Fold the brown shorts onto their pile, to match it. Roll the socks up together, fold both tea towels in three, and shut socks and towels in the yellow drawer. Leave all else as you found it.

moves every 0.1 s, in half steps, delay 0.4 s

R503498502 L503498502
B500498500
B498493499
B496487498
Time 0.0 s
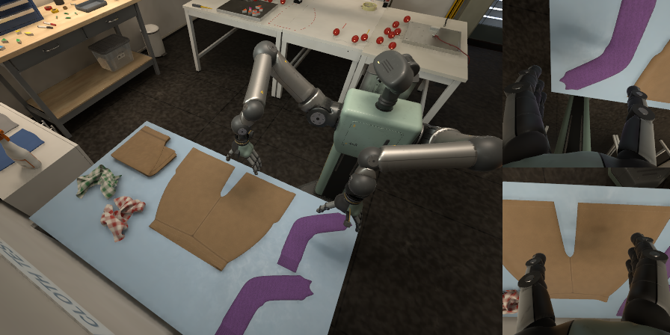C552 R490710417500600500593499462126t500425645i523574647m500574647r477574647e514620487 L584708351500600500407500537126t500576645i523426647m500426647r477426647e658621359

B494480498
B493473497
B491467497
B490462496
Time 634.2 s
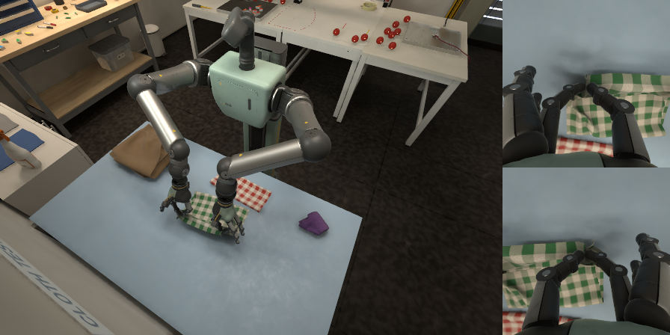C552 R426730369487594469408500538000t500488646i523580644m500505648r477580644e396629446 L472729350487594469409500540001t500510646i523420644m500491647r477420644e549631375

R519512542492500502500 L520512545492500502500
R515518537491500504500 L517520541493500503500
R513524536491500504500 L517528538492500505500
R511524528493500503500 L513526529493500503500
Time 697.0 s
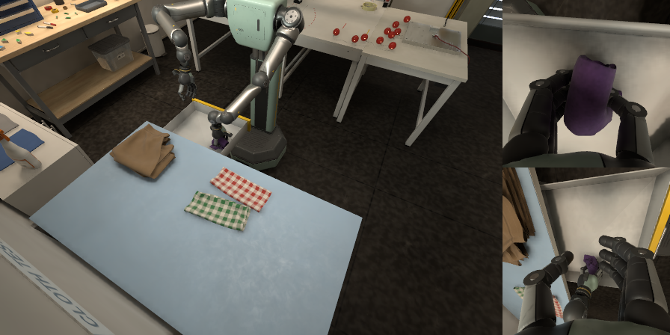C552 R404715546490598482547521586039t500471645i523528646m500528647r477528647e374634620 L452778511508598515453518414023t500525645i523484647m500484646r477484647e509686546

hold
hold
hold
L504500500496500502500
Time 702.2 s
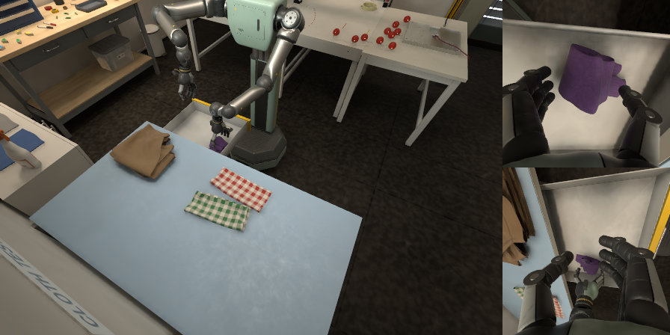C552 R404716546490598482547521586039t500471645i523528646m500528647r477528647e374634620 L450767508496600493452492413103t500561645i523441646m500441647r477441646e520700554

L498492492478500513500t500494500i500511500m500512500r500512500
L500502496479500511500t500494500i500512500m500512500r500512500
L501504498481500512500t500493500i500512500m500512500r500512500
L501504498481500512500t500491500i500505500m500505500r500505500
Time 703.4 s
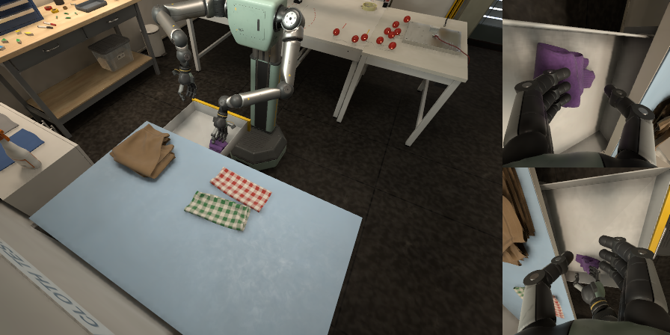C552 R404715546490598482547521586039t500471645i523528646m500528647r477528647e374634620 L448764503475585454458448426053t500538645i523468646m500468647r477468647e547701544

L496502491t500498500i500501500m500501500r500499500
L498502492496500502500t500498500i500499500m500499500r500499500
L497500493495500504500
hold
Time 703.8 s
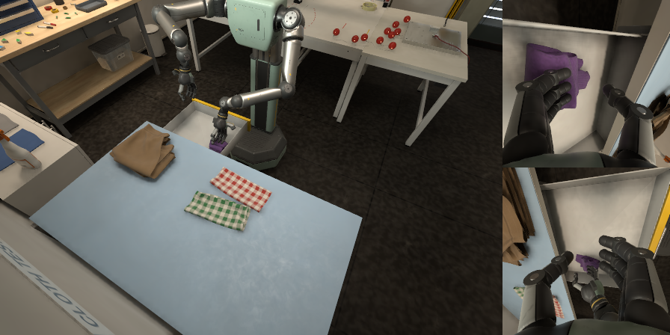C552 R404715546490598482547521586039t500471645i523528646m500528647r477528647e374634620 L446764501472582449460442429047t500535645i523470646m500470647r477470647e549699542

hold
hold
hold
L502488504t500503500i500496500m500496500r500496500
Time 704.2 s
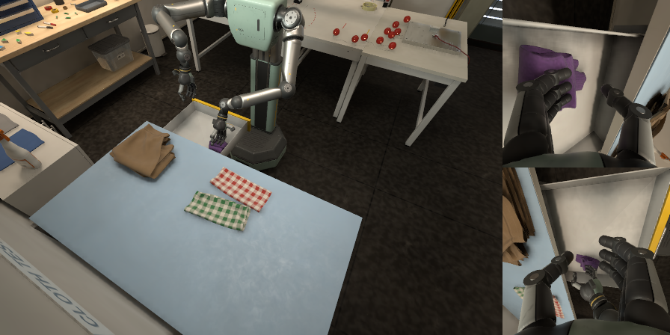C552 R404715546490598482547521586039t500471645i523528646m500528647r477528647e374634620 L445764499471580447461440430046t500533645i523469646m500469647r477469647e549698540

L504478505t500507500i500493500m500493500r500493500
L504474505t500510500i500490500m500490500r500490500
L505476508501500498500t500512500i500489500m500489500r500489500
L504484509508500495500t500512500i500488500m500488500r500488500
L503494511514500492500t500513500i500488500m500488500r500488500
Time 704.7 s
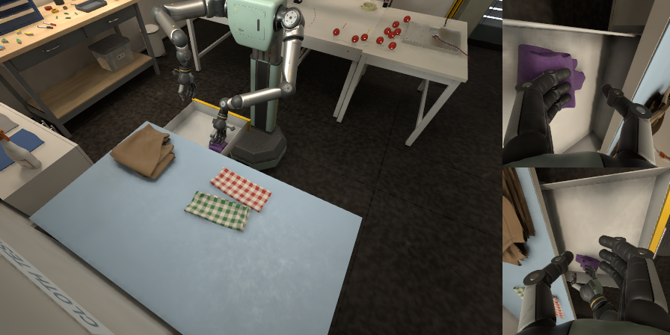C552 R404715546490598482547521586039t500471645i523528646m500528647r477528647e374634620 L446762500471580447461440430054t500536645i523465647m500465647r477465647e549698540

L503500511517500491500t500513500i500488500m500488500r500488500
L503500514517500491500t500513500i500488500m500488500r500488500
L504498512516500489500t500510500i500491500m500491500r500491500
L503498514518500490500e454516533
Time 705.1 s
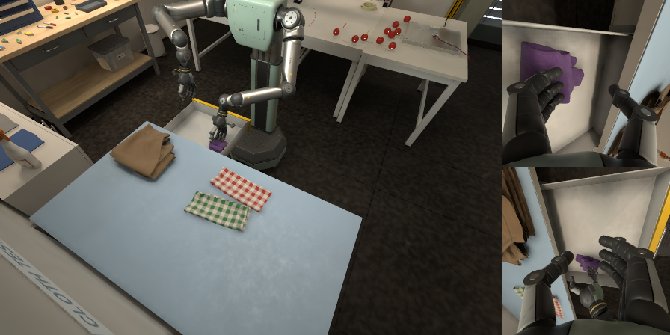C552 R404715546490598482547521586039t500471645i523528646m500528647r477528647e374634620 L446759501473583452460445427077t500548645i523453647m500453647r477453647e548700543

L502498513517498491500e453512532
L504500512516498489500
L504498509516500489500
L504500512517500491500
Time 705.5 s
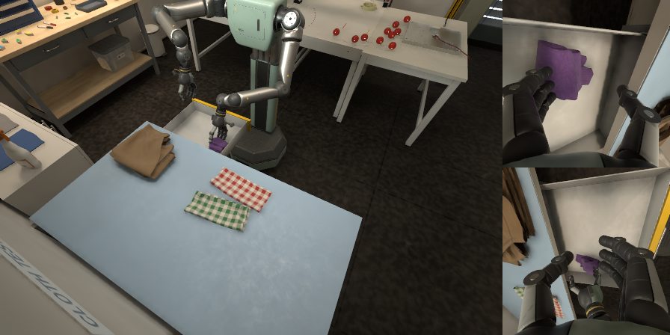C552 R404715546490598482547521586039t500471645i523528646m500528647r477528647e374634620 L447759504479590463456457421101t500560645i523441647m500441647r477441647e540704550

L504500512517500491500
L504498512515500490500
L502496508509500493500
hold
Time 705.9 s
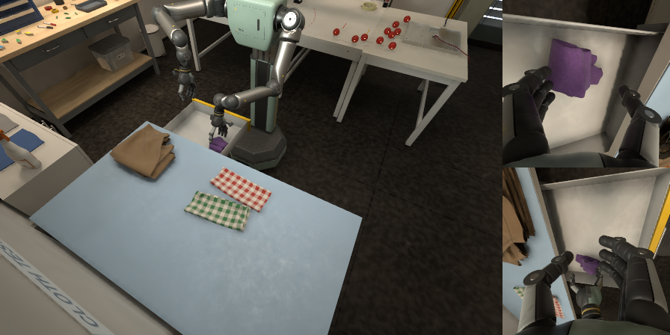C552 R404716546490598482547521586039t500471645i523528646m500528647r477528647e374634620 L448760507487596476454473416103t500561645i523441647m500441647r477441647e530705555

L502498501
hold
hold
R504498505 L504498505 B501500500
